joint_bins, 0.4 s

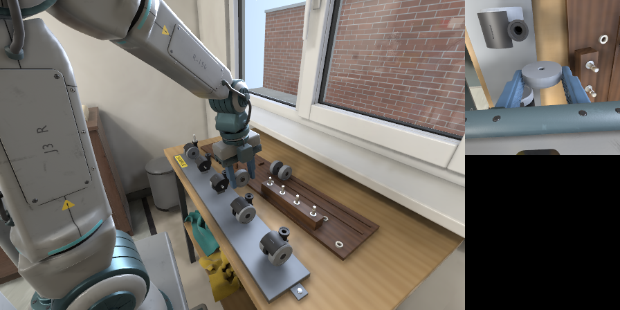R joints -12 -3 15 128 -4 47 -65, 382 154 84, 14 0 -99, 99 8 14, 49. Torso joints 286. Camera 161 -264 407, 37 80 -47, 90 -43 -3

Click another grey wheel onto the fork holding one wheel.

121 122 137 147 129 116 146 83 128
